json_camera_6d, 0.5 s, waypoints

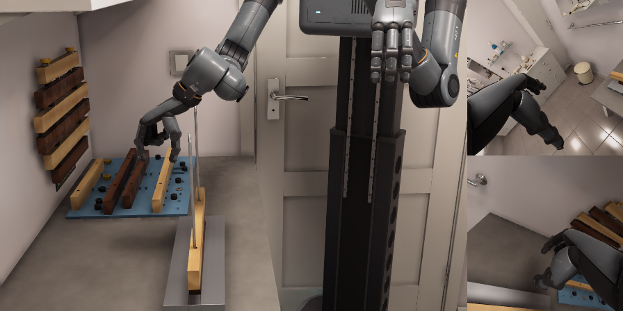R -165 -1 1132, -1 97 25, -97 -7 23, 30, tips 17 15 124, 26 79 125, 6 44 75, -13 40 66. L 266 -154 918, 2 94 33, 23 -33 92, 96, tips 17 13 122, 29 -106 123, 6 -107 125, -18 -107 121. Camera 627, -2 -94 -33
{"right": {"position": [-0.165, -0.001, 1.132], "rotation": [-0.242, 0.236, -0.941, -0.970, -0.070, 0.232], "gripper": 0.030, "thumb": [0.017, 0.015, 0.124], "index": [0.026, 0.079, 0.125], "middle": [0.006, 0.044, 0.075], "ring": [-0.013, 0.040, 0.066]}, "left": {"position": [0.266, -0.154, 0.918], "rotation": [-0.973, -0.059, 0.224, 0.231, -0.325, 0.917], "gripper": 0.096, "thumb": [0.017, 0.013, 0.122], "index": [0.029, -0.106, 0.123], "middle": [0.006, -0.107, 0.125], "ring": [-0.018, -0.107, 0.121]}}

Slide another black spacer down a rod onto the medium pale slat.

{"right": {"position": [-0.214, -0.064, 1.227], "rotation": [-0.512, 0.236, -0.826, -0.859, -0.159, 0.487], "gripper": 0.014, "thumb": [0.017, 0.023, 0.123], "index": [0.025, 0.066, 0.124], "middle": [0.006, 0.044, 0.075], "ring": [-0.013, 0.040, 0.066]}, "left": {"position": [0.266, -0.154, 0.919], "rotation": [-0.973, -0.059, 0.224, 0.230, -0.325, 0.917], "gripper": 0.096, "thumb": [0.017, 0.013, 0.122], "index": [0.029, -0.106, 0.123], "middle": [0.006, -0.107, 0.125], "ring": [-0.018, -0.107, 0.121]}}
